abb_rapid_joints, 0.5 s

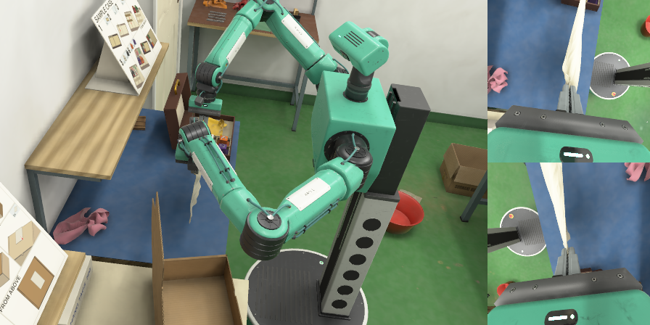R joints 127 20 -127 106 -55 54 -26, 535 -36 1061, 1 18 -98, 100 1 1, 2. L joints 91 55 -84 113 106 -75 -32, 530 181 1059, 0 -41 -91, -100 -1 0, 2. Torso joints 645. Base. Camera 417 1350 2007, -3 -79 -61, -99 -6 13
T_ROB_R: MoveAbsJ [127.3,20.4,-126.6,106.0,-54.7,53.7,-26.5], vmax, fine, tool0;
T_ROB_R: g_MoveTo 1.8;
T_ROB_L: MoveAbsJ [91.4,55.3,-84.4,113.4,105.9,-75.1,-32.3], vmax, fine, tool0;
T_ROB_L: g_MoveTo 2.0;
Set_torso [644.6];
Set_base [0.0,0.0,0.0];

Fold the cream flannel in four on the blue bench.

T_ROB_R: MoveAbsJ [127.3,20.5,-126.7,106.1,-54.7,53.7,-26.5], vmax, fine, tool0;
T_ROB_R: g_MoveTo 2.9;
T_ROB_L: MoveAbsJ [91.4,55.1,-84.4,113.4,105.8,-75.2,-32.1], vmax, fine, tool0;
T_ROB_L: g_MoveTo 3.4;
